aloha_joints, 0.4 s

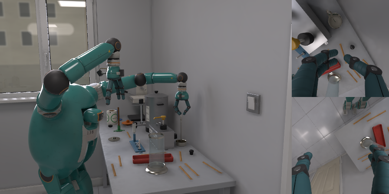R joints 113 73 -56 103 120 -115 -25, 380 -220 441, 0 0 -100, 0 100 0, 126, tips 0 -75 146, 12 74 147, -12 74 147. L joints 103 64 -88 53 -74 92 3, 590 392 259, 0 -1 -100, 99 -15 0, 13, tips 0 16 144, 12 -13 145, -12 -13 145. Torso joints 472. Base. Camera 840 -1266 614, -28 95 -15, 96 29 -2
[1.804, 1.111, -1.530, 0.931, -1.290, 1.600, 0.044, 0.10, 0.000, 0.016, 0.144, 0.012, -0.013, 0.145, -0.012, -0.013, 0.145, 1.965, 1.275, -0.978, 1.801, 2.090, -2.006, -0.432, 1.00, 0.000, -0.075, 0.146, 0.012, 0.074, 0.147, -0.012, 0.074, 0.147, 0.472, 0.000, 0.000, 0.000]

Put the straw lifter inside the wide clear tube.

[1.760, 1.189, -1.533, 0.814, -1.304, 1.617, -0.036, 0.15, 0.000, 0.018, 0.146, 0.012, -0.017, 0.146, -0.012, -0.017, 0.146, 1.964, 1.276, -0.978, 1.800, 2.090, -2.006, -0.433, 1.00, 0.000, -0.075, 0.146, 0.012, 0.074, 0.147, -0.012, 0.074, 0.147, 0.472, 0.000, 0.000, 0.000]
